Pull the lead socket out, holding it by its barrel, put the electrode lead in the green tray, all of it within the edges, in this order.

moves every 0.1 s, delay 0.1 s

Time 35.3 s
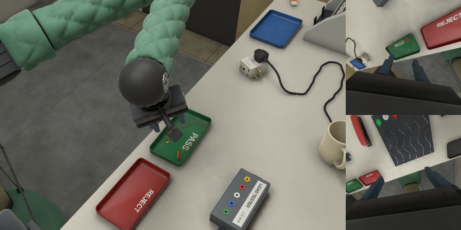C549 R443634288500600500432500427110e337600223 L495668389520592533406527481050e495628495

done
